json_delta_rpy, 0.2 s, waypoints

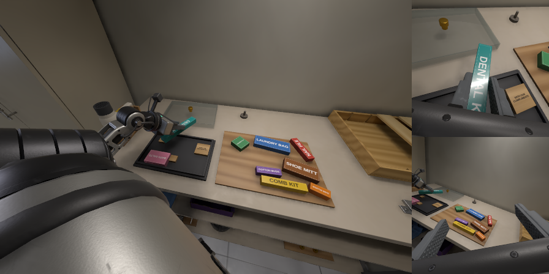R 283 -287 330, 60 80 -7, 74 -52 43, 110. L 364 444 104, 79 2 -61, 2 -100 0, 28. Base. Head 42 44. Camera 101 55 474, 54 48 -69, 67 -74 0

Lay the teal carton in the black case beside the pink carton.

{"right": {"position": {"x": 0.0, "y": -0.1, "z": 0.0}}, "left": {"position": {"x": -34.4, "y": 27.9, "z": 0.0}, "rotation": {"roll": 0.0, "pitch": 0.0, "yaw": 9.5}, "grip": 0.24}, "base": {"forward": -0.2, "left": 0.0, "turn_left": 0.0}, "head": {"pan": -0.1, "tilt": 0.0}}
